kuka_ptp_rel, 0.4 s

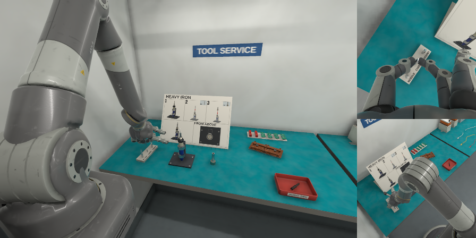R joints -16 39 -6 126 -18 -25 109, 616 125 90, 53 20 -82, 41 -91 5, 4, tips 0 -14 175, 30 106 172, 0 12 178, -30 111 168. Torso joints 827. Base. Camera -97 -284 590, 87 26 -43, 26 -96 -5

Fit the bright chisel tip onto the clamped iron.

PTP_REL {A1 -18.36, A2 -11.70, A3 -17.40, A4 2.35, A5 6.82, A6 15.80, A7 -11.73}
GRIP(0.0)
SET_index({index_x 0.0, index_y -1.0, index_z 0.5})
SET_ring({ring_x 0.0, ring_y -7.8, ring_z 4.4})
